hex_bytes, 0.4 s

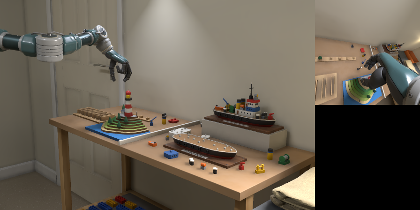R -177 260 1770, -4 100 -1, 100 4 7, 35, tips 15 22 125, 24 71 125, 7 72 126, -10 40 66, -21 39 59. Base. Camera 1279, 0 21 98, 100 0 0

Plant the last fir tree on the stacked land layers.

C1686BA607D981B46EA23800800800800800800800800800800800800800800800800800800
